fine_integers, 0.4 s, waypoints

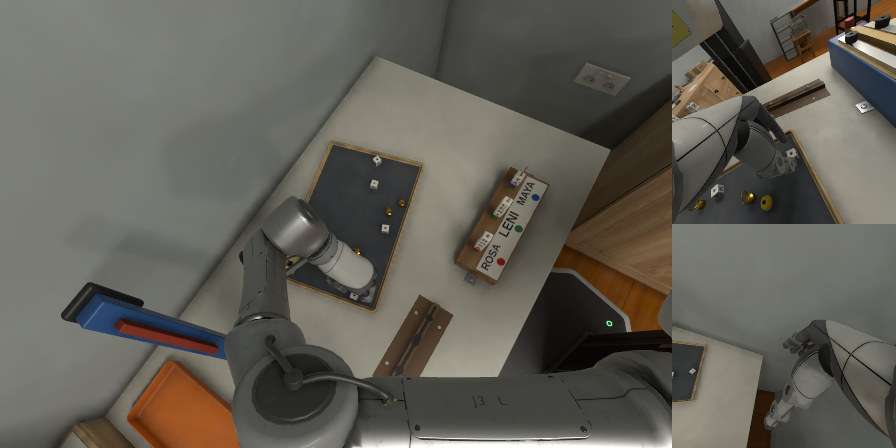R 624 -40 461, 0 0 -100, 100 0 0, 104, tips 9 -10 133, 25 112 135, 7 113 135, -11 113 131. L 457 415 46, -6 12 -99, 89 45 0, 14, tips 15 -29 134, 16 -73 136, 7 -47 80, -10 -44 71. Camera 331 442 778, 34 -12 -93, -63 -77 -13
62351,-3998,46105,22215,22213,-51,10370,876,-997,13307,2490,11227,13491,653,11270,13534,-1139,11310,13134,45672,41502,4628,-15853,-25716,-1064,1428,1501,-2913,13444,1610,-7256,13600,686,-4667,7986,-1049,-4359,7097

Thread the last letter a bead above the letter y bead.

62346,-4011,46107,22216,22212,-26,10370,877,-994,13308,2491,11222,13493,655,11266,13535,-1140,11305,13136,45567,41269,3411,-16082,-25577,-1059,1015,1551,-3313,13444,1660,-6706,13600,669,-4691,7999,-1050,-4334,7065
